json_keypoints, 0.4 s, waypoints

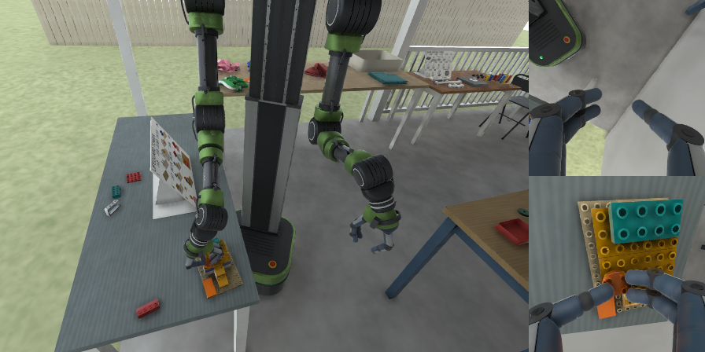R 530 -78 57, -13 15 -98, -62 76 19, 12, tips 0 -12 126, 12 17 131, -12 17 132. L 460 403 271, 0 0 -100, 57 82 0, 38, tips 0 28 146, 12 -26 146, -12 -27 147. Base. Camera 968 157 879, -75 -12 -65, -22 97 8
{"right": {"points": [545.1, -95.0, 174.7, 539.6, -89.7, 53.8, 519.7, -65.3, 60.1], "thumb": [0.0, -12.0, 125.6], "index": [11.5, 17.3, 131.3], "middle": [-11.5, 17.1, 131.6]}, "left": {"points": [459.2, 402.6, 390.8, 476.0, 426.1, 270.8, 443.0, 378.9, 270.7], "thumb": [0.0, 27.7, 145.5], "index": [11.5, -26.5, 146.4], "middle": [-11.5, -27.3, 147.0]}, "base": [0.0, 0.0, 0.000]}

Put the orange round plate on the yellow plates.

{"right": {"points": [547.6, -103.5, 163.2, 535.6, -84.9, 44.9, 523.1, -69.8, 50.3], "thumb": [0.0, -1.6, 120.4], "index": [11.5, 6.0, 125.7], "middle": [-11.5, 4.1, 125.1]}, "left": {"points": [458.9, 402.6, 390.8, 475.6, 425.9, 270.8, 443.0, 379.2, 270.7], "thumb": [0.0, 27.3, 145.2], "index": [11.5, -25.9, 146.4], "middle": [-11.5, -26.8, 146.5]}, "base": [0.1, -0.1, 0.000]}
